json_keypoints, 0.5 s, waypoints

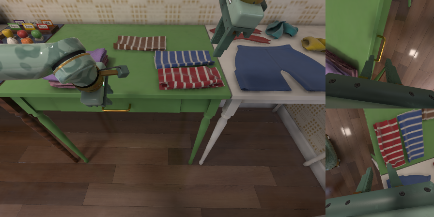R 592 -138 1007, 27 12 -96, 96 -2 27, 35. L 572 178 842, 42 -2 -91, -91 -1 -42, 28. Base. Head 0 50. Camera 223 0 1198, 64 0 -77, 0 -100 0
{"right": {"points": [559.3, -152.4, 1121.5, 565.6, -137.7, 999.4, 618.3, -138.8, 1014.3]}, "left": {"points": [520.8, 180.0, 950.4, 549.9, 177.9, 831.6, 593.2, 178.3, 851.8]}, "base": [0.0, 0.0, 0.000], "head": [0.001, 0.873]}

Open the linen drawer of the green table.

{"right": {"points": [559.4, -152.1, 1121.4, 565.7, -137.5, 999.3, 618.4, -138.6, 1014.2]}, "left": {"points": [516.6, 188.3, 926.4, 546.4, 187.8, 807.7, 589.7, 188.2, 828.2]}, "base": [-0.1, 0.0, 0.000]}
